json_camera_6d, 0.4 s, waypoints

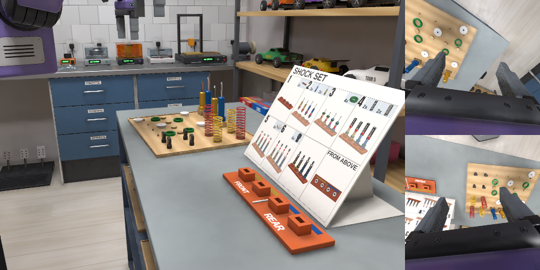R -143 -329 967, 0 95 31, -61 -25 75, 94. L -277 -369 1345, 0 95 31, -61 -25 75, 94. Base. Camera 1220, 0 -95 -31
{"right": {"position": [-0.143, -0.329, 0.967], "rotation": [-0.792, 0.194, -0.579, -0.611, -0.246, 0.752], "gripper": 0.094}, "left": {"position": [-0.277, -0.369, 1.345], "rotation": [-0.793, 0.192, -0.578, -0.610, -0.245, 0.754], "gripper": 0.094}, "base": [0.000, 0.000, 0.000]}

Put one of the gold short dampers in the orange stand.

{"right": {"position": [-0.143, -0.329, 0.967], "rotation": [-0.792, 0.194, -0.579, -0.611, -0.246, 0.753], "gripper": 0.094}, "left": {"position": [-0.278, -0.369, 1.344], "rotation": [-0.793, 0.192, -0.578, -0.609, -0.245, 0.754], "gripper": 0.094}, "base": [0.009, 0.001, 0.228]}
